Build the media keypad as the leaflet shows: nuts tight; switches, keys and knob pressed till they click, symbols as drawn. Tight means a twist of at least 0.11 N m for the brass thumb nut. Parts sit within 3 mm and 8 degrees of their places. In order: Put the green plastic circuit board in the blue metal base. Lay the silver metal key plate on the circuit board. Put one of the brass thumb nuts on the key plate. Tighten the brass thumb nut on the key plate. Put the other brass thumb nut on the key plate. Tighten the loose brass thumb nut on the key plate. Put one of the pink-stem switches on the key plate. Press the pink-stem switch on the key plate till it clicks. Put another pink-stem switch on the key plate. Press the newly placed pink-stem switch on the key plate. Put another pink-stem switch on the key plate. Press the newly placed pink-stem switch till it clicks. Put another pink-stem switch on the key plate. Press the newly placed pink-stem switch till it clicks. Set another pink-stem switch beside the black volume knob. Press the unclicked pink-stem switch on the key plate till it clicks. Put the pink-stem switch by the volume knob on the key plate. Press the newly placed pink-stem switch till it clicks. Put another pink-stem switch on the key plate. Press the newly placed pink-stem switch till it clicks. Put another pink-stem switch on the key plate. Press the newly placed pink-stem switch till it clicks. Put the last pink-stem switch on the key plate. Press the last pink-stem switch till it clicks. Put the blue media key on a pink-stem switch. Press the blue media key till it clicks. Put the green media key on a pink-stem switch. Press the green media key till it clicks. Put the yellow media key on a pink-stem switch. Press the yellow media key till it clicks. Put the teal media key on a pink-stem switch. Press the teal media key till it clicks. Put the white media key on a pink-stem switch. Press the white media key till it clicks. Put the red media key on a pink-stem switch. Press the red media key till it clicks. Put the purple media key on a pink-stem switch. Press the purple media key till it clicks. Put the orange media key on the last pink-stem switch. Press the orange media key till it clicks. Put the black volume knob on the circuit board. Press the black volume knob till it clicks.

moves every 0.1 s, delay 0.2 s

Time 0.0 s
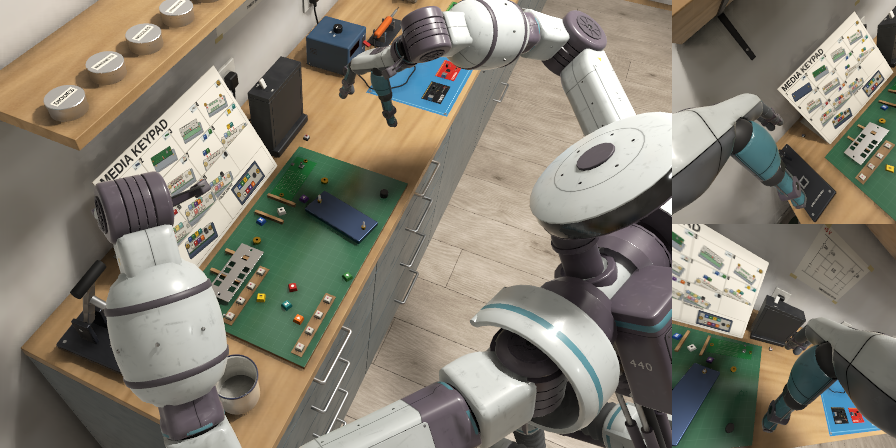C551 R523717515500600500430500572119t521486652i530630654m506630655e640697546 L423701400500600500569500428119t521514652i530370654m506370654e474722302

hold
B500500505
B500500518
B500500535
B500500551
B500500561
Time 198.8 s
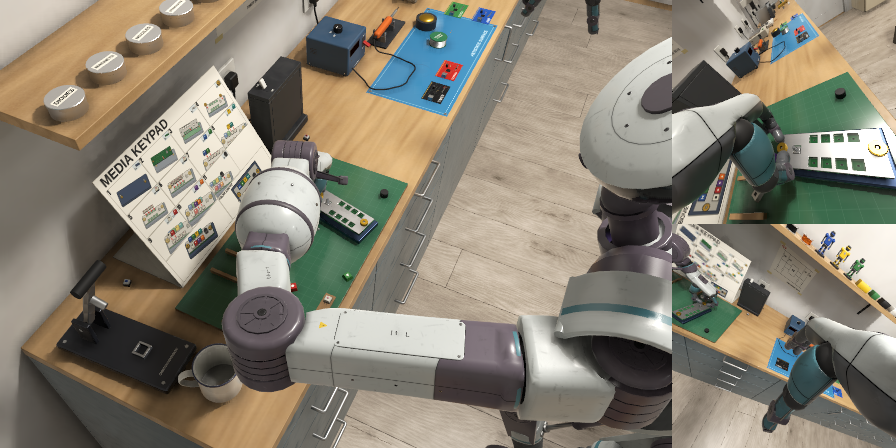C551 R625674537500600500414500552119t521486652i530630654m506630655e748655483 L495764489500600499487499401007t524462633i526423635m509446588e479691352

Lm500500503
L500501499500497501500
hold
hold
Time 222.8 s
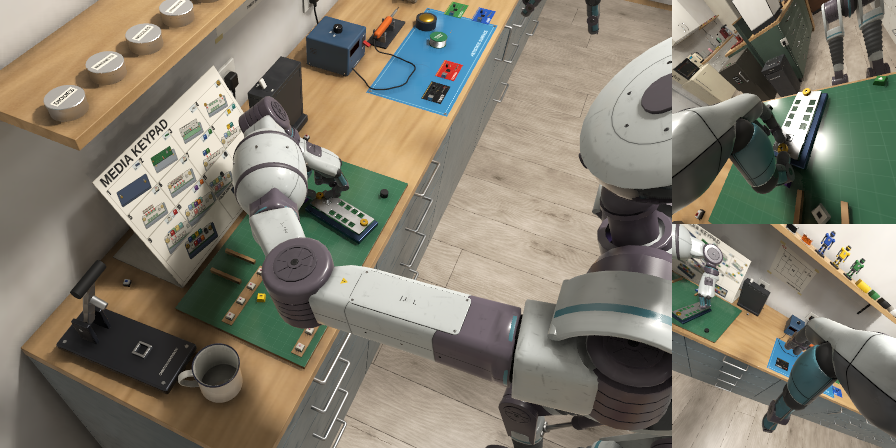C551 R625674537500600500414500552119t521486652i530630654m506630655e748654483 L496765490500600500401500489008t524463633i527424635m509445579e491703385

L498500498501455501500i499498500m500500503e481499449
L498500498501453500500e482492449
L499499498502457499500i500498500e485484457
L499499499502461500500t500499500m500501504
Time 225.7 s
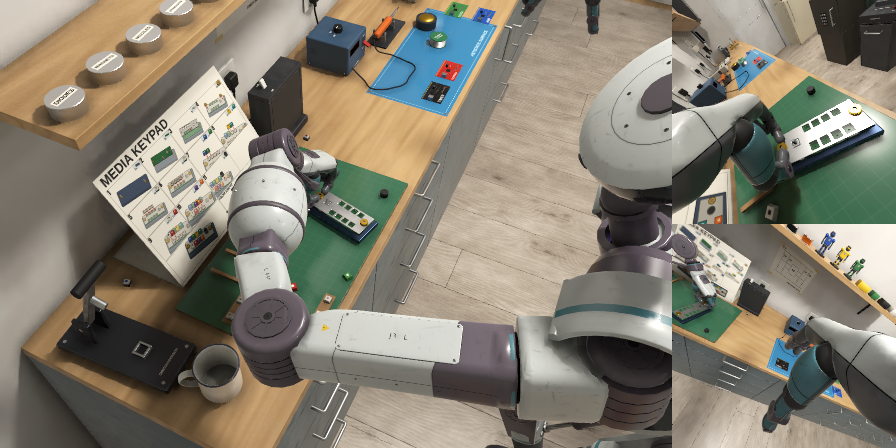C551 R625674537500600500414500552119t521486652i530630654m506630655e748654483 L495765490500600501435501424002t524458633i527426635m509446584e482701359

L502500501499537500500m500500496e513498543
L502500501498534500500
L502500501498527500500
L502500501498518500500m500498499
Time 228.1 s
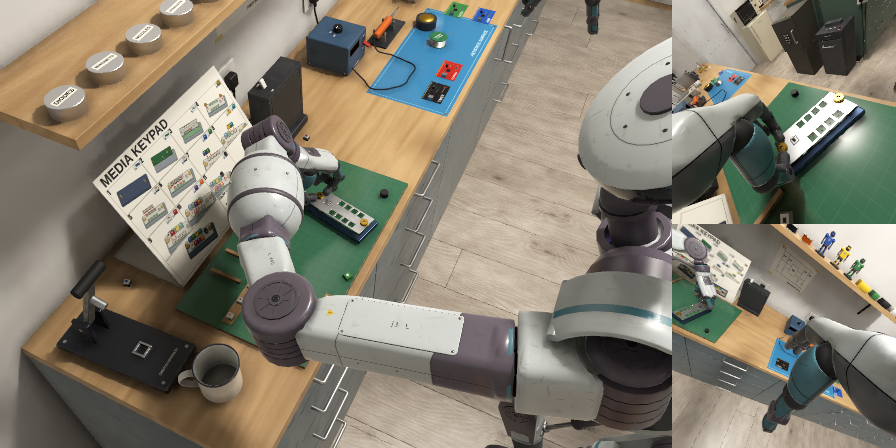C551 R624674537500600500414500551119t521486652i530630654m506630655e748655483 L496765490500600499426499433008t524463633i527424635m509444579e484703368

L500501499502466500500m500501507e493480476
L499500499502469500500
L499499499501470500500t500499501m500500507e497489488
L500501498500470500500t500498501m500501505e499508489
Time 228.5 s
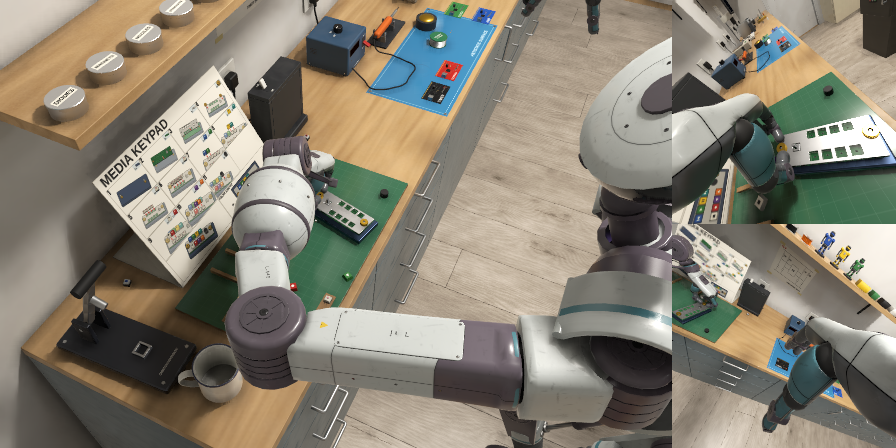C551 R625674537500600500414500552119t521486652i530630654m506630655e748655483 L495765490500600499471499404008t524462633i526423635m509445583e480694355

L500501498501471501500t500499500
L499500499501478501500m500501503
L499499500501489501500m500500502
Lm500500503
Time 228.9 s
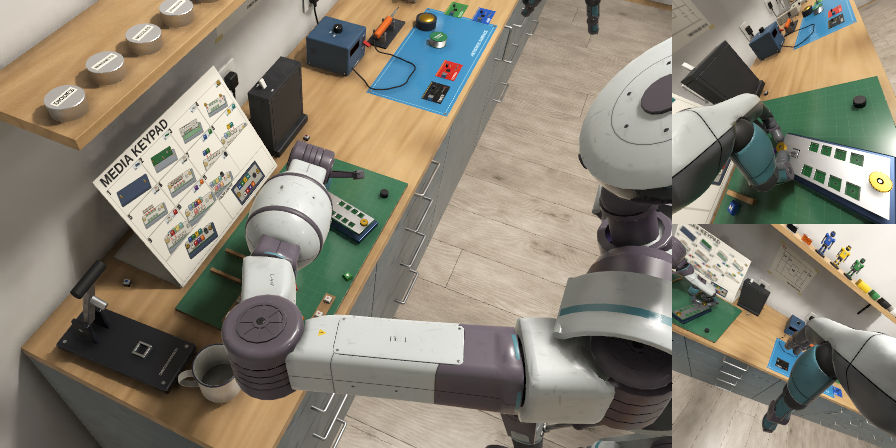C551 R625674537500600500414500551119t521486652i530630654m506630655e748655483 L495765489501600500513500401006t524461633i526422635m509446589e479694351

hold
hold
hold
Lt500499500i500501500
Lt500496500i501505500
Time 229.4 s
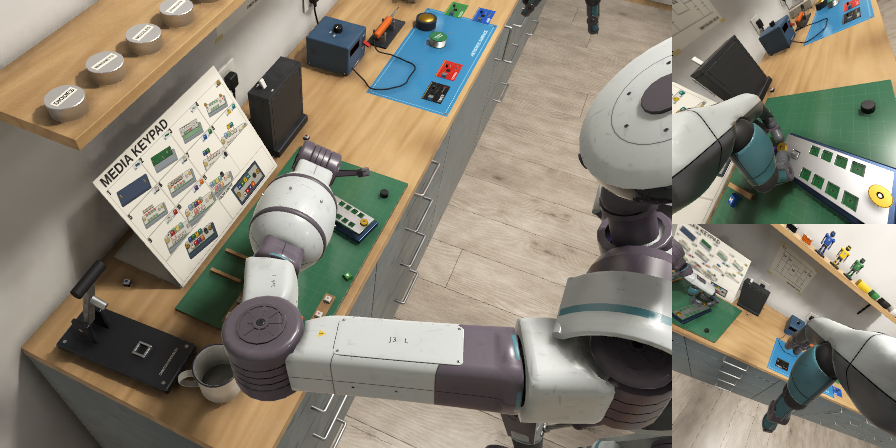C551 R625674537500600500414500552119t521486652i530630654m506630655e748655483 L495765489500600500518500402006t524461633i526422635m509446592e479694351

hold
L500500500500502500500t500501500i501505500
L500500500499508500500t500500499i500500499
L500501501499515500500t500498499i500502499m500500499
L501501501500523500500t501495498i501504497m500500496e500494504
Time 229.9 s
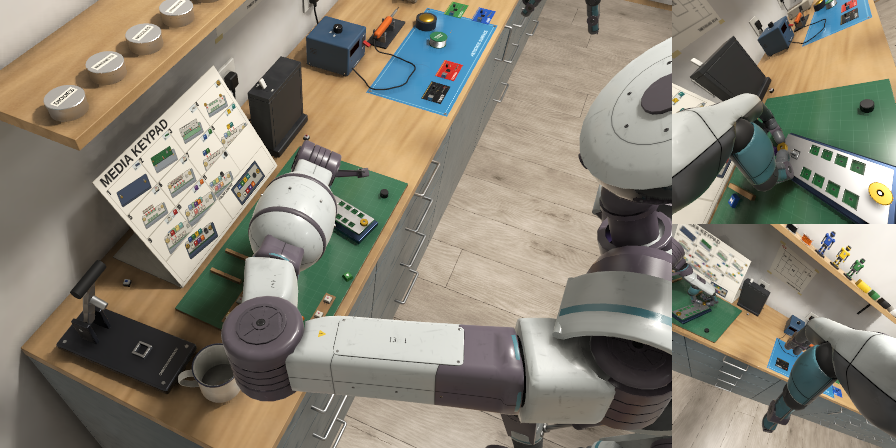C551 R625674537500600500414500552119t521486652i530630654m506630655e748655483 L495764489500600500516500401004t524460633i527426636m509446592e479694351

L500500501501528499500i501505498
L500499501500530499500t501495498m500500496
L501500502500531499500m500500496
L501500502500533499500i500505498m500500496
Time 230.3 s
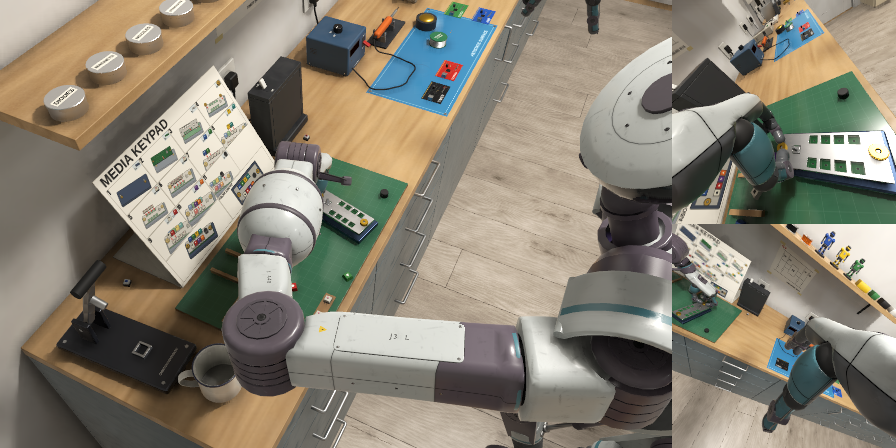C551 R625674537500600500414500552119t521486652i530630654m506630655e748654483 L495765489499600500480500402002t524459632i527426635m509446589e480693352

L501500501500535499500m500500496
L502500501499537500500m500500496
L502500501499537500500
L502500501499537500500t500495499i501505498m500500496
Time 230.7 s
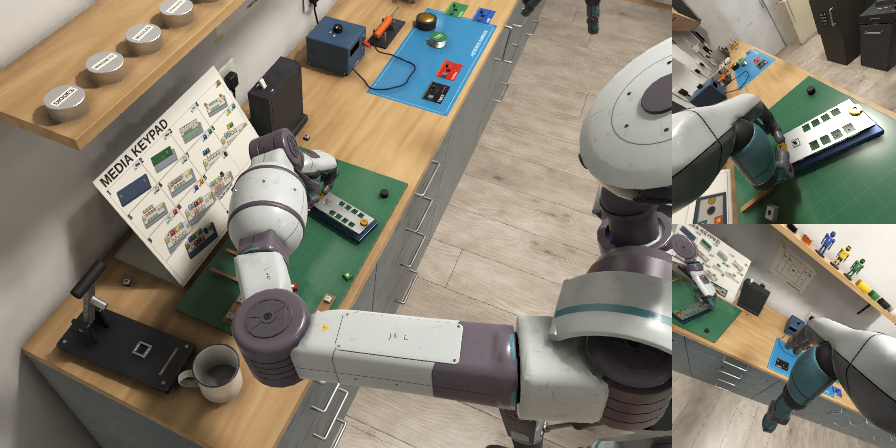C551 R625674537500600500414500552119t521486652i530630654m506630655e748654483 L495765490500600501435501424002t525459632i527426635m509446584e482701359

L502500501499537500500e513498543
L502500501498534500500
L502500501498527500500m500498499
L502500501498518500500
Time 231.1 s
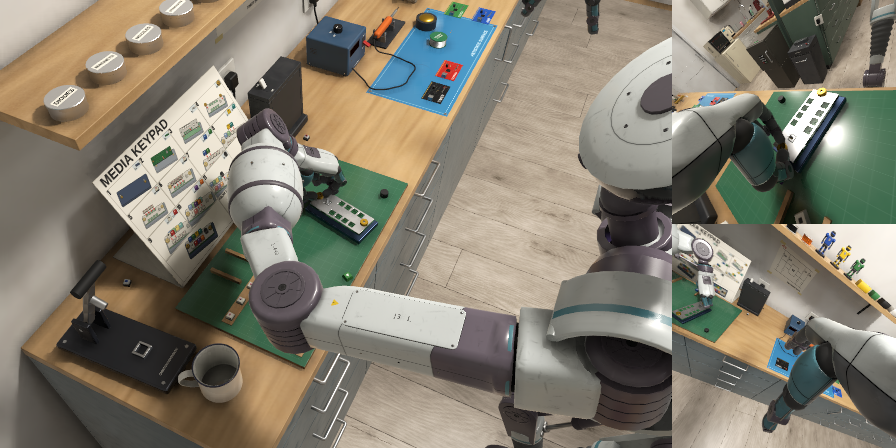C551 R624674537500600500414500552119t521486652i530630654m506630655e748654483 L496765490500600502405501469002t524459633i527427635m509446580e487704374

L501500500498509501500
L501500500
hold
hold
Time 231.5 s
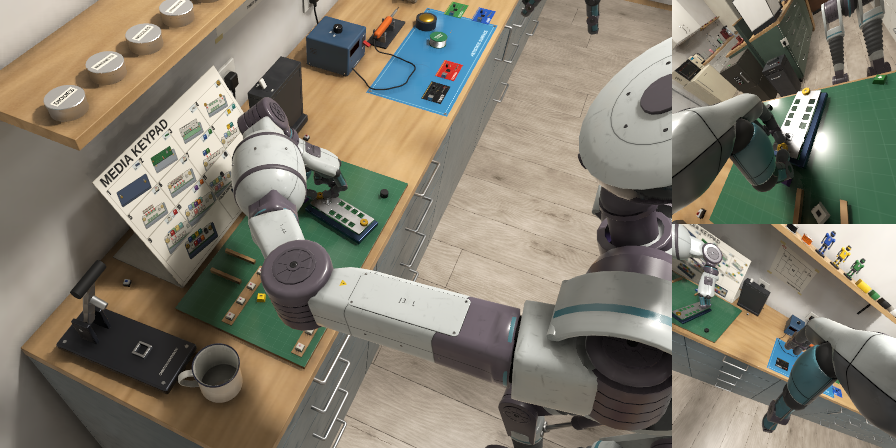C551 R624674537500600500414500551119t521486652i530630654m506630655e748655483 L496765490500600501400500491003t524459633i527427635m509444579e491704384

Lt500497499i500502499
Lt500499500i500501500
Lt500501500i500499500
hold
L501500501500500500500t500501500i500499500
Lt500501500i500498500
L500501500t500501500
hold
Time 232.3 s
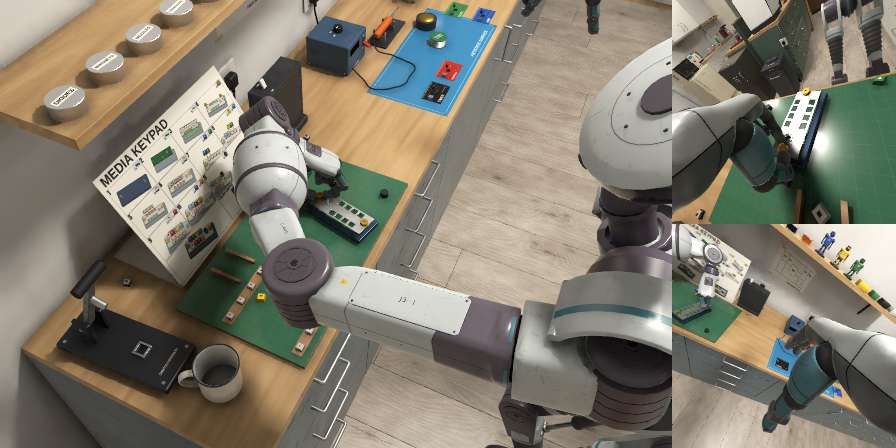C551 R625674537500600500414500552119t521486652i530630654m506630655e748655483 L496764490500600500400500491006t524462633i527426635m509444579e491703385

L500500500500495500500
L499500500500485500500e493501483
L499500499500473500500t500500499
L498500499500460500500e483501455
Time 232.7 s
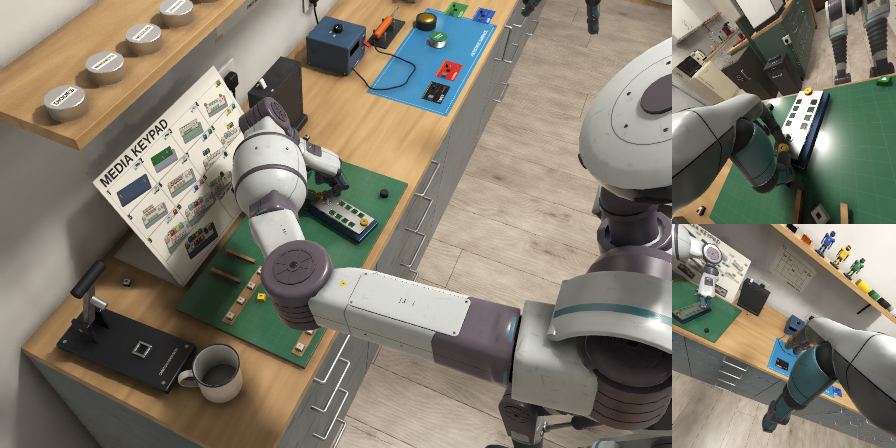C551 R625674537500600500414500552119t521486652i530630654m506630655e748655483 L496765490500600500401500485008t524462633i527424635m509444579e491704384

L498501498501453500500
L498499498502455500500e483486452
L499499498502460500500
L499499499502462500500t500499500i500499500m500500501e490478469
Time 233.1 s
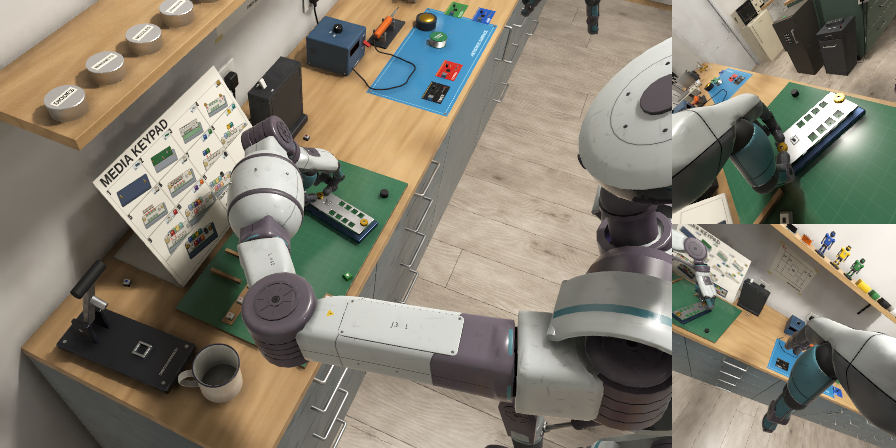C551 R624674537500600500414500551119t521486652i530630654m506630655e748655483 L496765490500600499426499433008t524463633i527424635m509444579e485704368

L500501499502466500500i500498500m500501506
L499499499502469500500m500502509
L500501498501470500500t500499501m500501508e497490488
L500500498500470500500e499507490
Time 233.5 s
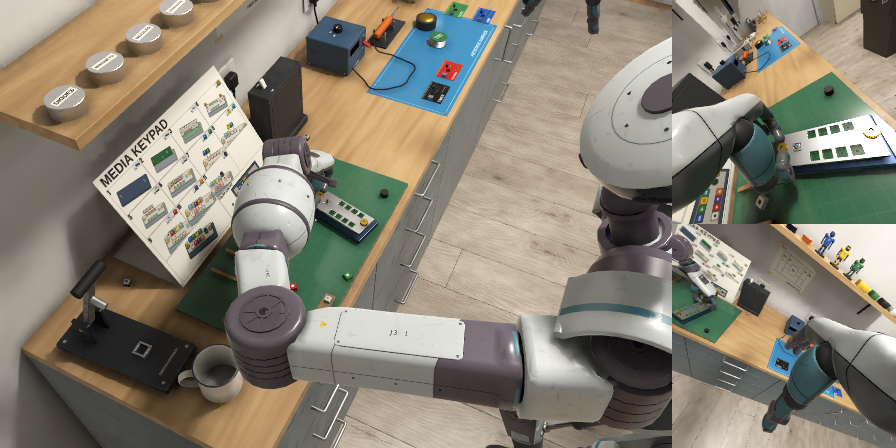C551 R625674537500600500414500552119t521486652i530630654m506630655e748655483 L495765490500600499471499404008t524462633i527423635m509445582e480694355

L500501499500471500500m500500502
L500500500501478501500m500500503
L499499500m500500503
L500501500500497501500m500500503
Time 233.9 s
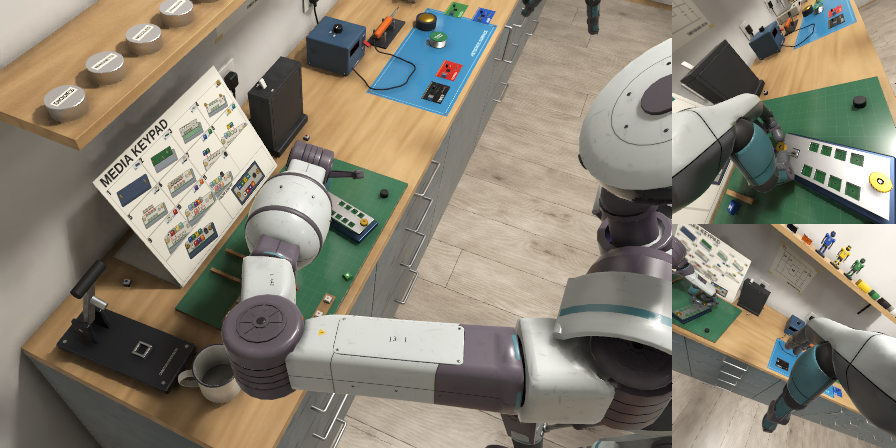C551 R625674537500600500414500551119t521486652i530630654m506630655e748655483 L495765489501600499513499401007t524461633i527422635m509446589e479694351

hold
L500500500
Lt500496500i500503500m500500501
Lt500495500i500505500
L500500500500501500500t500499500
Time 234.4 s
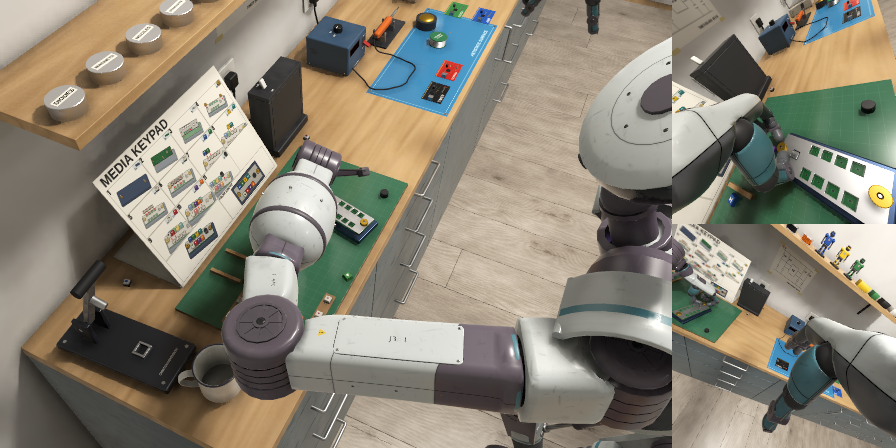C551 R625674537500600500414500552119t521486652i530630654m506630655e748655483 L495765489500600500519500402007t524461634i527422635m509446592e479694351

Lt500501499i500505500
L500501500500504500500t500499498i500501499
L500501500500511500500t500495498i500503498m500500497
L500500500500519500500t501493497i501504497m500501496e499492501
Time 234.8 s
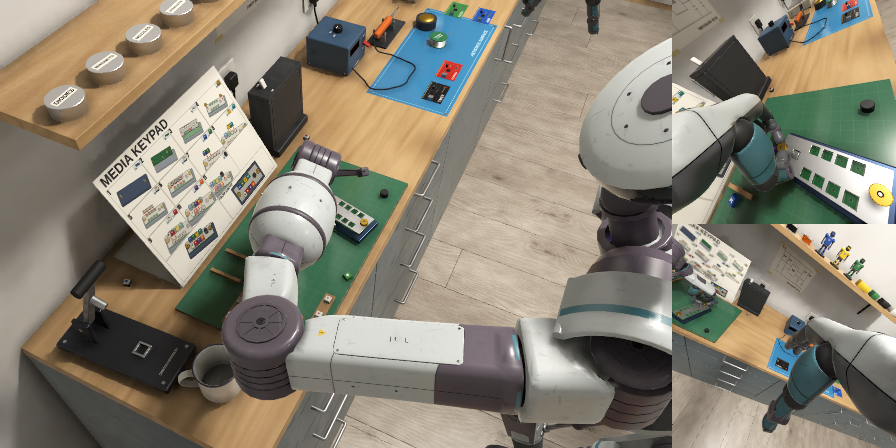C551 R625674537500600500414500552119t521486652i530630654m506630655e748655483 L495765489500600500517500401004t524461634i527426636m509446593e479694351

L500500501500526500500
L500499502500530499500i501505498m500500496
L501500502500531499500t500495499m500500496
L501500502500532499500m500500496
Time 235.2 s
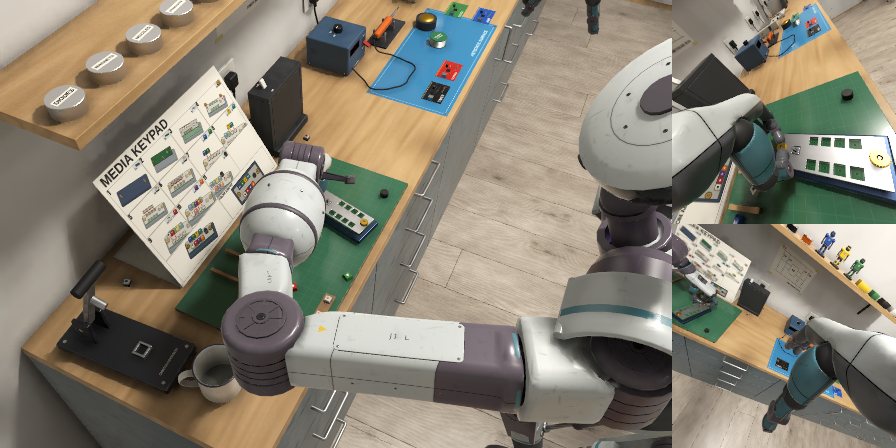C551 R625674537500600500414500552119t521486652i530630654m506630655e748655483 L495765489499600500486499401002t525458633i527426635m509447589e479692352

L501500501500534499500m500500496
L501500501500536499500
L502500502499537500500m500500496
L502500502499537500500
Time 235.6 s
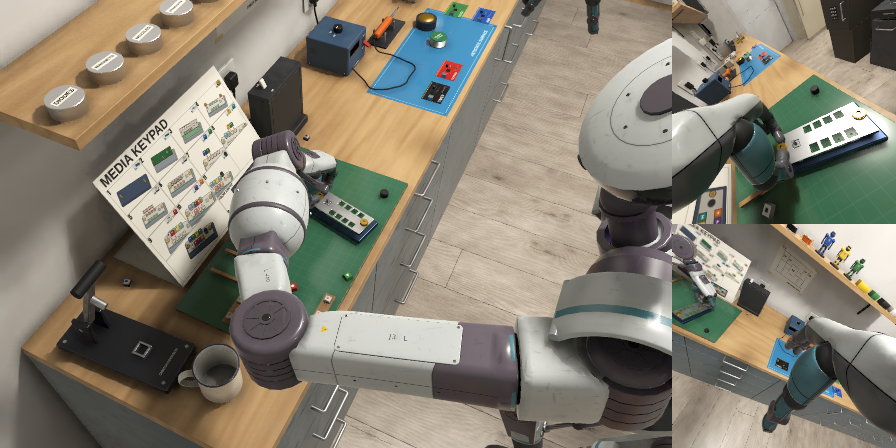C551 R625674537500600500414500552119t521486652i530630654m506630655e748655483 L495765490500600501441500419002t524458633i527426635m509446584e481700357

L502500501499537500500m500499497e513500542
L502500501499537500500
L502500501498531500500
L502500501498523500500m500499499
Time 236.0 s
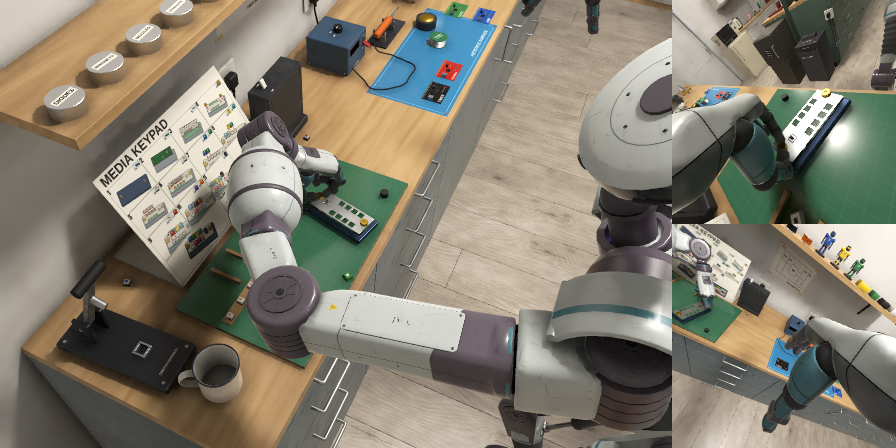C551 R624674537500600500414500552119t521486652i530630654m506630655e748655483 L496765490500600502407500462002t524459633i527426635m509446580e486705372

L502500500498513500500
hold
L502500500499501501500
hold
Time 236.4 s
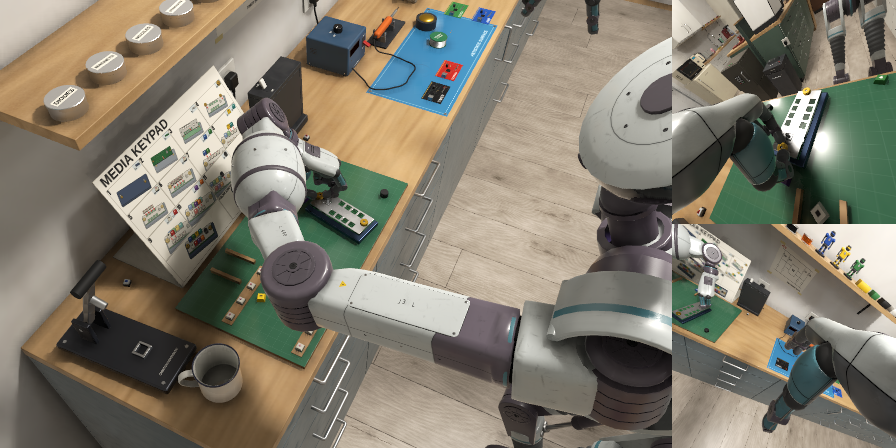C551 R624674537500600500414500551119t521486652i530630654m506630655e748655484 L496765490501600501400501490003t524459634i527427635m509444579e491704384

Lt500495498
Lt500498499i500502499
Lt500501500i500499500
hold
Li500499500
Lt500501500i500499500
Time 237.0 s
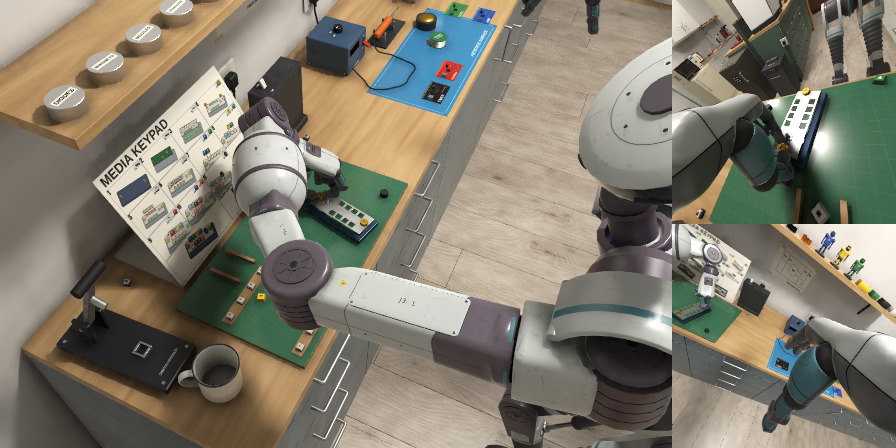C551 R625674537500600500414500552119t521486652i530630654m506630655e748655483 L496765490500600500400500491005t524461634i527426635m509444579e491704384

Lt500501500i500498500
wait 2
L499500500500491500500e495498491
L499500500500479500500t500500499
L498500500500466500500
L498500499500455500500e483501450
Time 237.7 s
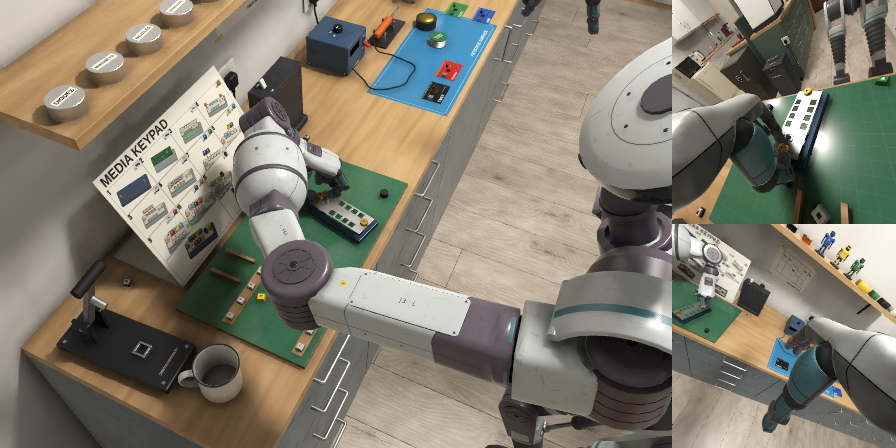C551 R625674537500600500414500552119t521486652i530630654m506630655e748655483 L496765490500600500401500486008t524462634i527424635m509444579e490703383

L498500498501453500500e482491449
L498499498502457500500e485483455
L499499499502461500500t500499500i499499500m500500501
L499499499502464500500m500501502e491478472
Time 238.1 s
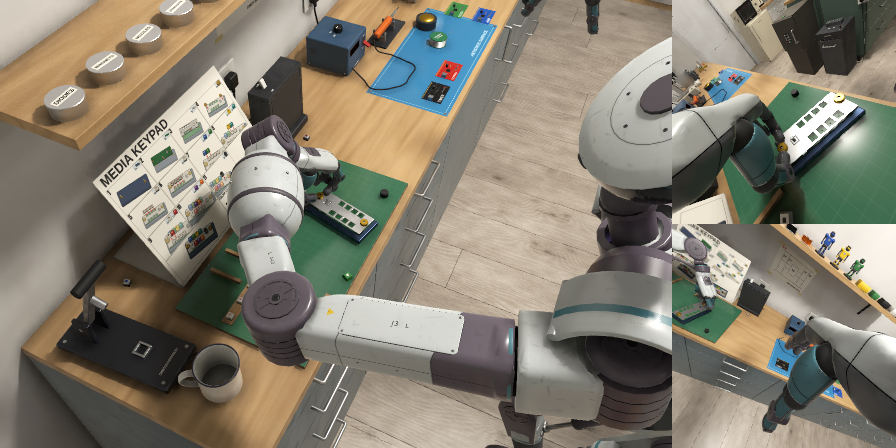C551 R624674537500600500414500551119t521486652i530630654m506630655e748655483 L495765490499600498426498433008t524463633i527424635m509444579e484702366

L500501499502467500500m500501507
L499500498502469500500t500499500i500499500m500501507
L500500498501470500500e498500487
L500500498501471500500e500515490
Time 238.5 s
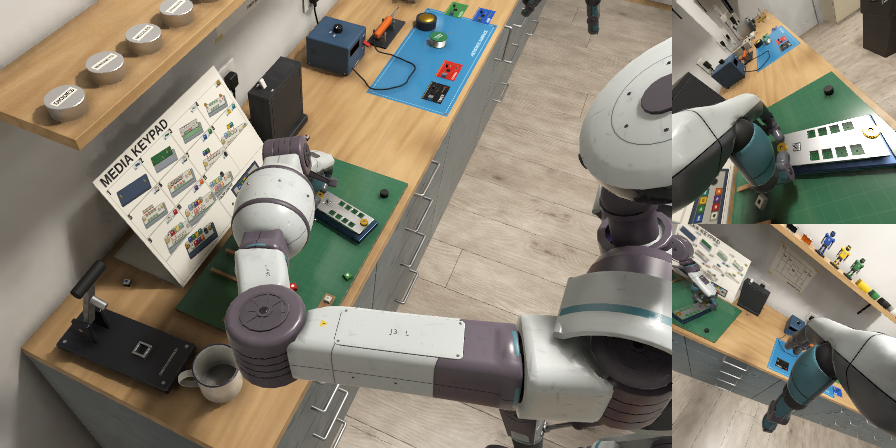C551 R625674537500600500414500552119t521486652i530630654m506630655e748655483 L495765490500600499471499404007t524462633i526423635m509445581e480693354

L500500499501474501500m500500503
L499499500501483501500m500500504
Lm500500504
Lm500500503
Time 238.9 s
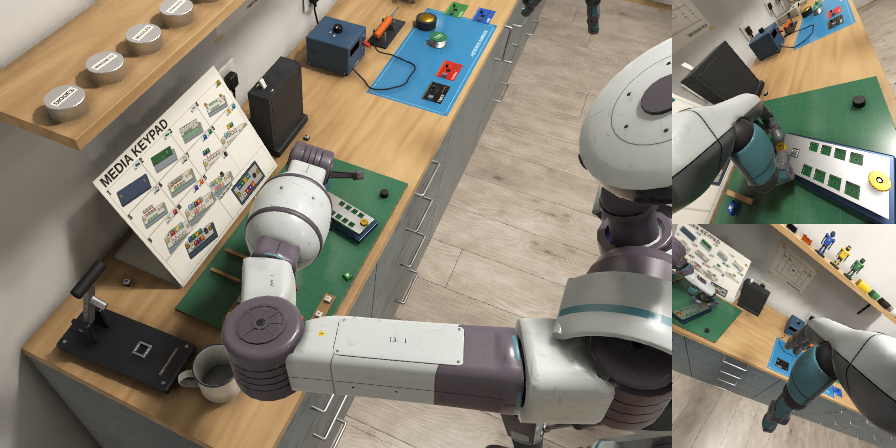C551 R625674537500600500414500551119t521486652i530630654m506630655e748655483 L495765489501600500513500401007t524461633i526423635m509446587e479694351

Lm500500502
L499500500m500500502
hold
L499500500
hold
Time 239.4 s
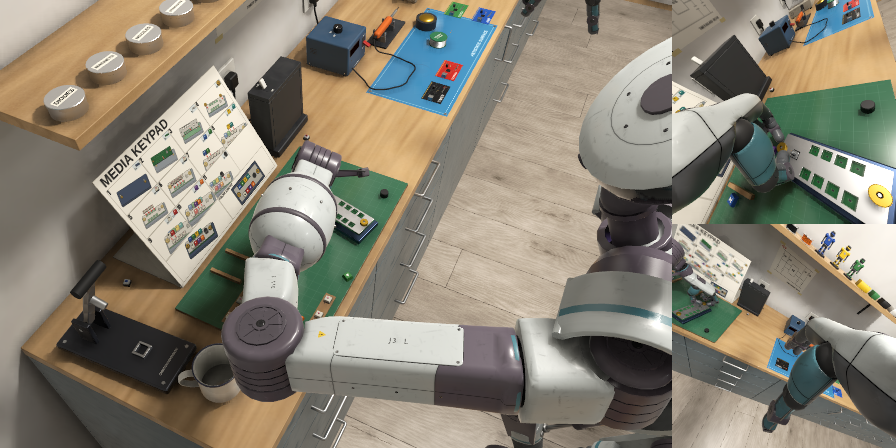C551 R625674537500600500414500552119t521486652i530630654m506630655e748655483 L495765489500600500518500402007t524461633i526422635m509446592e479695351

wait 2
Lt500497500i500503500
Lt500495500i501505500
hold
L500500500500502500500t500501500i501505500
L500500501499508500500t500500499i500501499
L500501501499515500500t500497498i500503498m500500497e500495502
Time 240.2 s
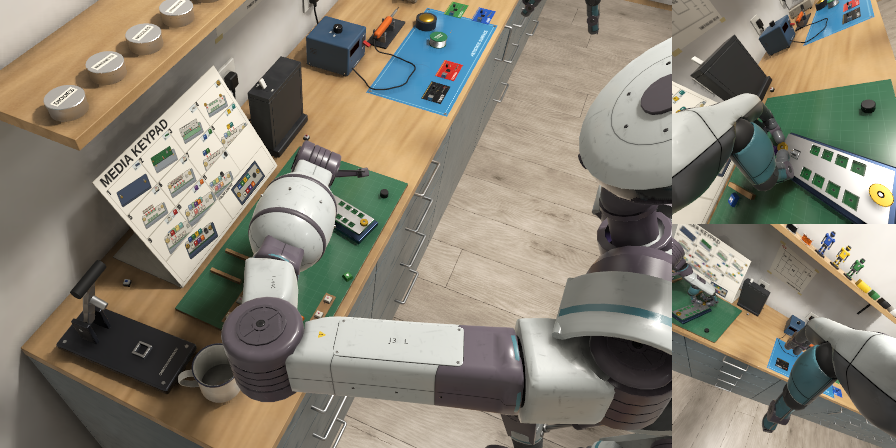C551 R625674537500600500414500552119t521486652i530630654m506630655e748655483 L495765489500600500518500402003t524459634i527426636m509446593e479695350

L500501501500523500500t501494497i501504497m500501496e500492504
L500500501501528500500
L500499501500530499500i501505498m500500496
L500500502500531499500t500495499m500500496
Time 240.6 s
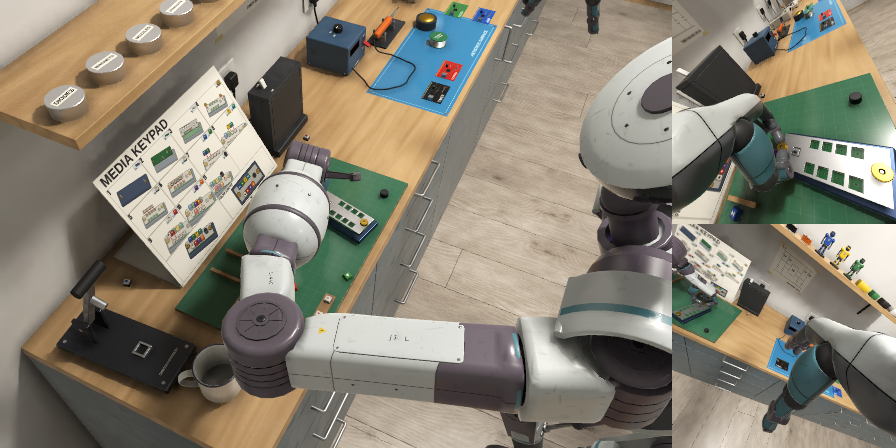C551 R625674537500600500414500552119t521486652i530630654m506630655e748654483 L495765489499600500497499400003t524459633i527426635m509446590e479693351

L501500501500533499500m500500496
L501500501500535499500m500500496
L501500501499537499500
L502500501499537500500m500500496
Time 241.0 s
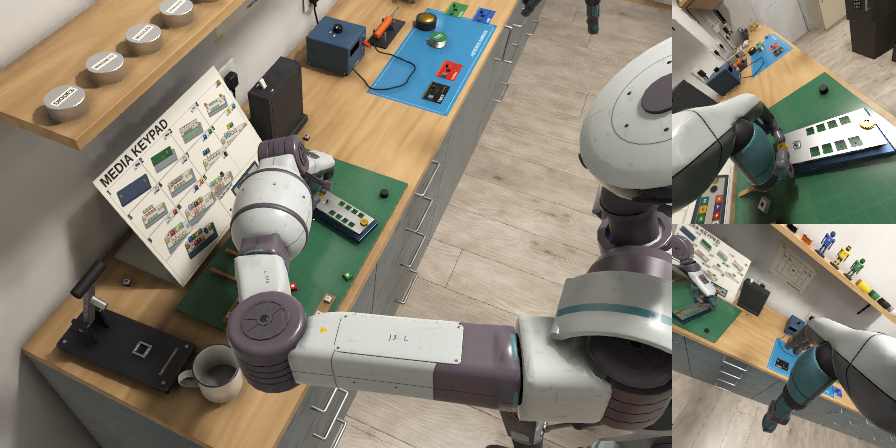C551 R624674537500600500414500552119t521486652i530630654m506630655e748654483 L495765490499600500452500412002t525458633i527426635m509446586e481699356

L502500501499537500500
L502501501499537500500m500499497e514499543
L502500501499534500500
L502500500498527501500
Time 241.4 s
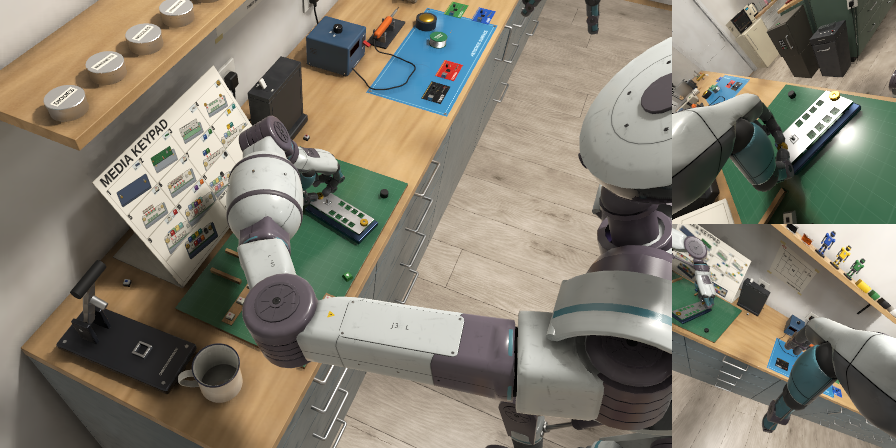C551 R624674537500600500414500552119t521486652i530630654m506630655e748654483 L495765490500600501413501450002t525458633i527426635m509446581e486705370

L501500500498519501500m500499499
L501500500
hold
hold
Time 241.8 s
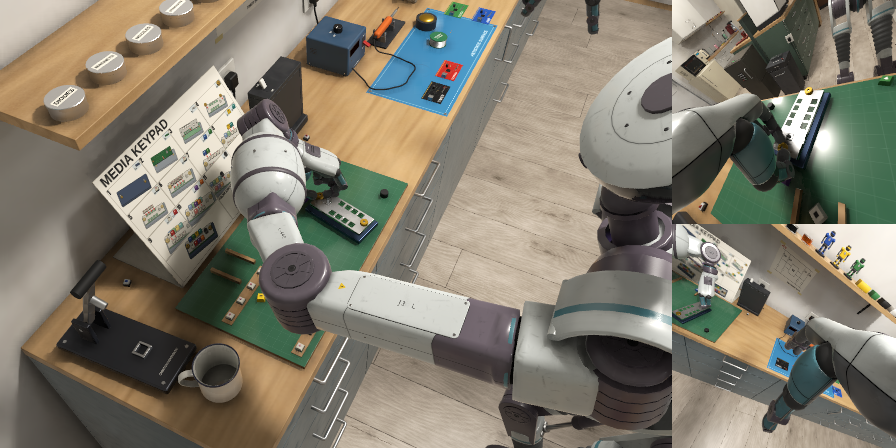C551 R625674537500600500414500552119t521486652i530630654m506630655e748654484 L496764490500600501401501489003t526459633i527426635m509445579e490704383

hold
Lt499497499i500503499
Lt500499500i500501500
L501500500500501500500t500501500i500499500
hold
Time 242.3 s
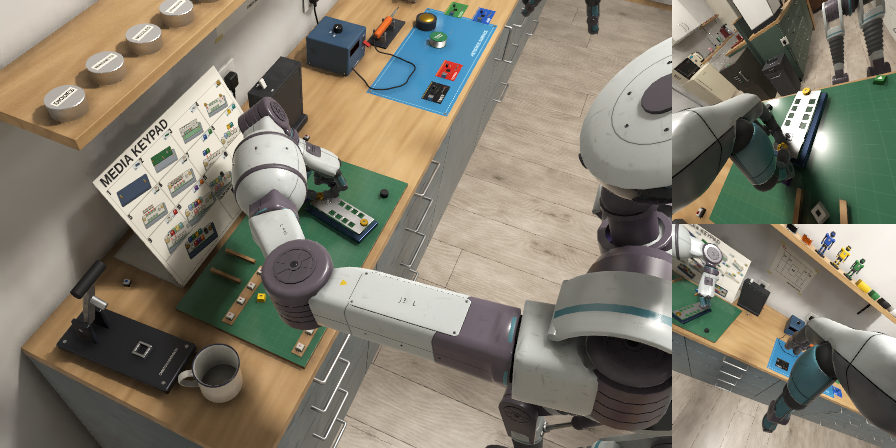C551 R625674537500600500414500552119t521486652i530630654m506630655e748654483 L496764490500600500400500490003t526459633i527426635m509444579e491703384

L500501501t500501500i500499500
Li500498500
Lt500501500
hold
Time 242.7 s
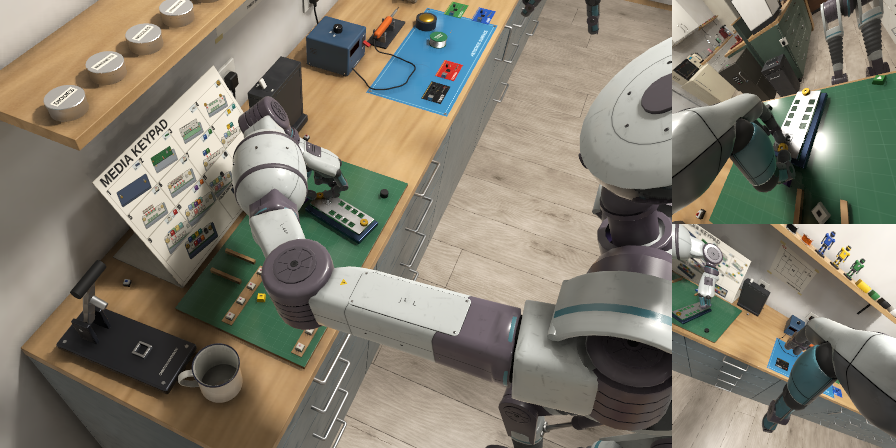C551 R625674537500600500414500552119t521486652i530630654m506630655e748654483 L496764490500600500400500491006t526461634i527425635m509444579e491703384

L500500500500495500500
L499500500500485500500t499501499e492499483
L499500499500473500500t499500499
L498500499500460500500
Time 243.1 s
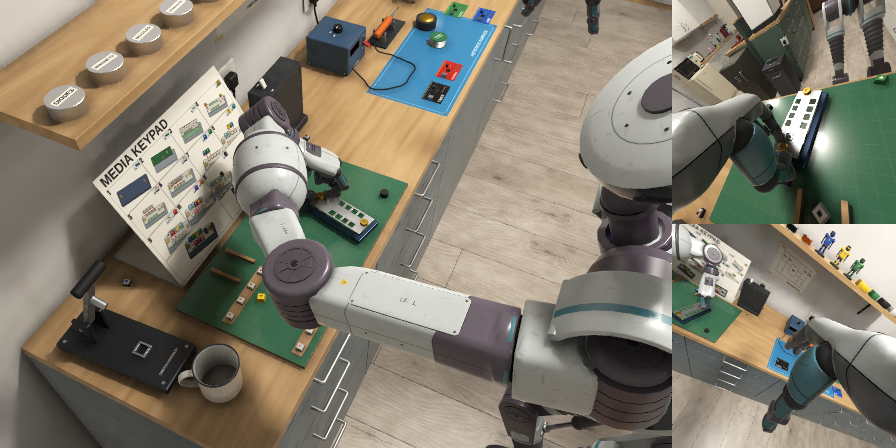C551 R625674537500600500414500552119t521486652i530630654m506630655e748654483 L496765490500600500401500488008t526462634i527423636m509444579e491704384

L498500498501453500500e482499448
L498499498502455500500e483485452
L498499498502460500500
L499500499502463500500t500499500m500500501e490479469
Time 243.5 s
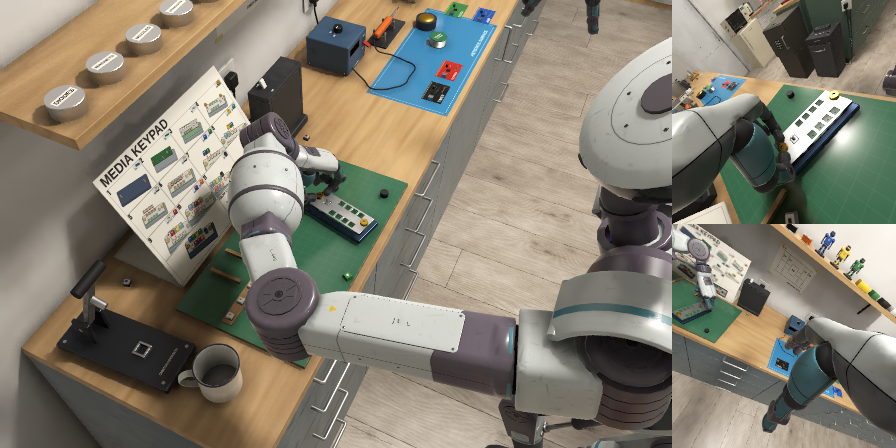C551 R625674537500600500414500551119t521486652i530630654m506630655e748655483 L495765490499600498421499439008t525462633i527424635m509444579e485703368

L500501499502466500500i500499500m500501505
L500499499502468500500m500501507
L500500499501470500500m500501507e497491488
L499500498501471500500e499507489
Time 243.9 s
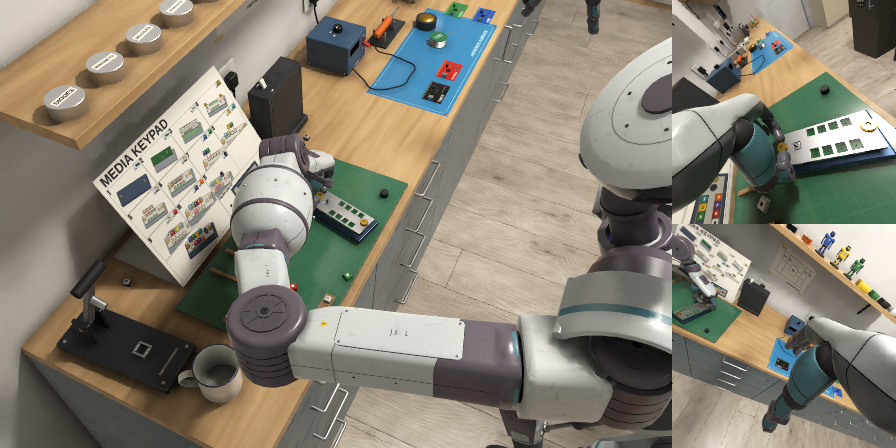C551 R625674537500600500414500552119t521486652i530630654m506630655e748655483 L495765490499600499465499406007t525462633i527423635m509445580e480694355

L500501498501471500500e500513492
L500499499501478501500m500500501
L500499500500489501500m500500501
Lt499500500m500500503
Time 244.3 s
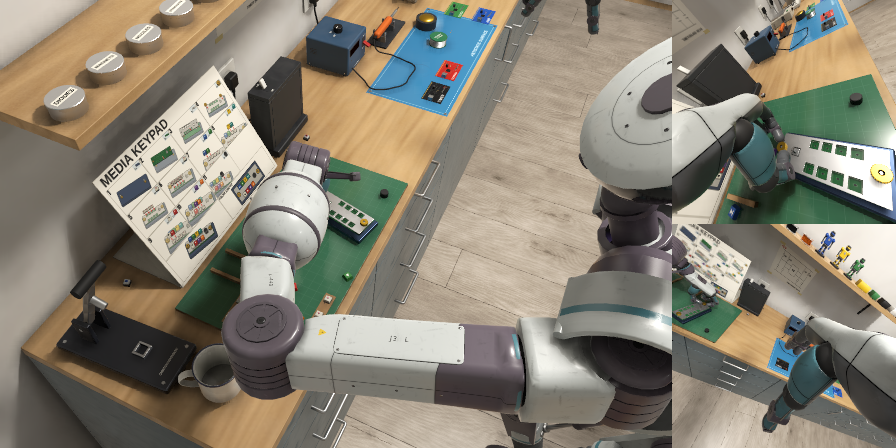C551 R625674537500600500414500551119t521486652i530630654m506630655e748655483 L495765489501600500509500400007t525462633i527423635m509446587e479694351

Lm500500504
Lm500500504
hold
Lt500499500i500502500m500500502
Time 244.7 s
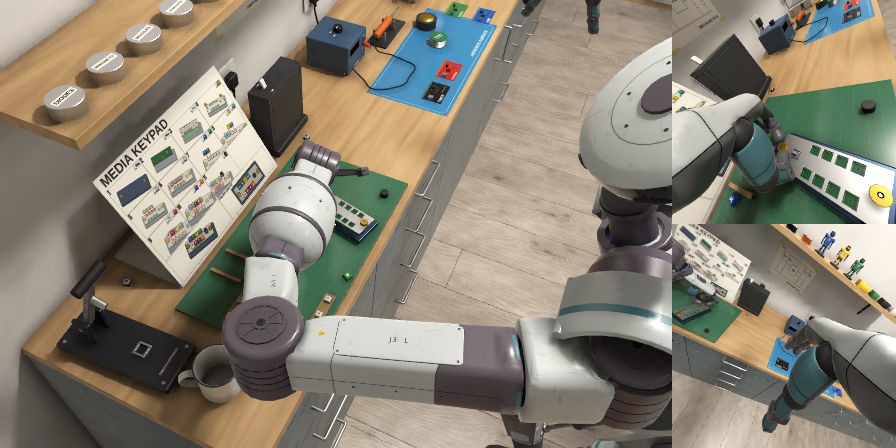C551 R625674537500600500414500552119t521486652i530630654m506630655e748655483 L495765489500600500518500402007t525461633i527422635m509446590e479695351

Lt500495500i500505500
hold
Lt500501501i500501500
L500501500500502500500t500500499i500501498m500500499
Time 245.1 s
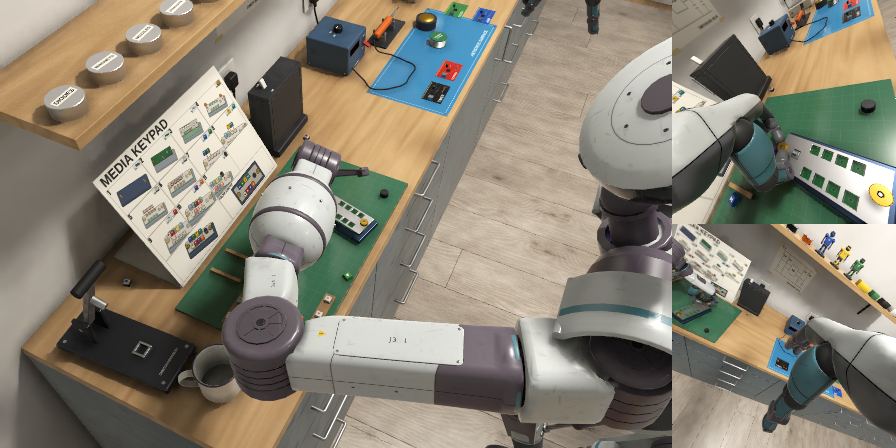C551 R625674537500600500414500552119t521486652i530630654m506630655e748655483 L495765489500600500518500402004t524460633i527425636m509446593e479695351

L500501501500508500500t500497498i501504497m500500496
L500501501500515500500t501495497i501505497e500496502
L500500501500523500500m500500496e499489502
L500500501500528500500t500495499m500500496
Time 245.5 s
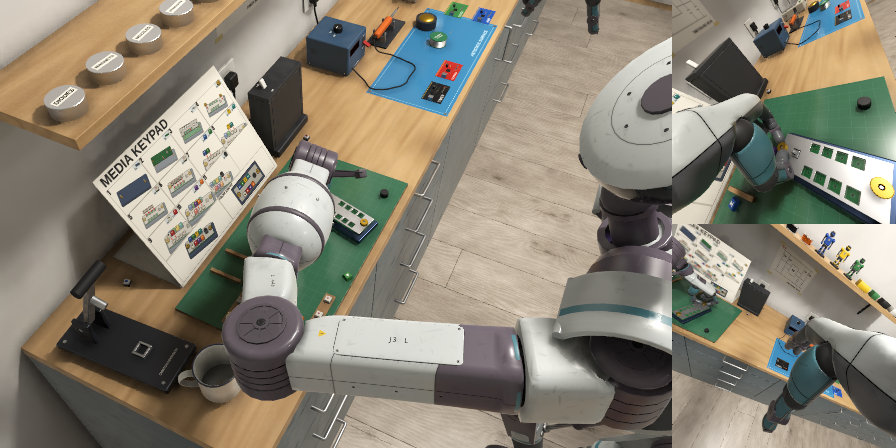C551 R625674537500600500414500552119t521486652i530630654m506630655e748655483 L495765489500600500510500401004t524460633i527425635m509446591e479695351

L500499501500530499500m500500496
L500499502500531499500m500500496
L500500502500533499500i501505499m500500496e507526517
L501500501500535499500
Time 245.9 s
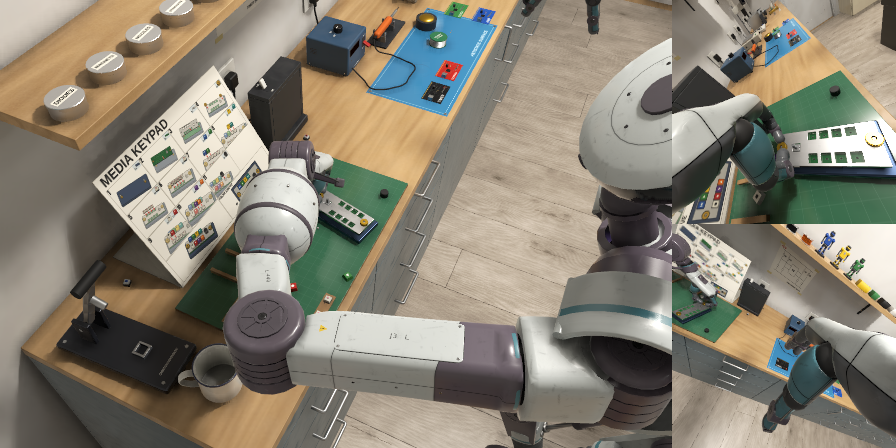C551 R625674537500600500414500552119t521486652i530630654m506630655e748655483 L495765489499600500469499405002t525458632i527426635m509446586e480694353

L502501501500537499500m500500496
L502501502499537499500e511508537
L501501502499537500500
L501501502499537500500t499495498i501505497m500499498
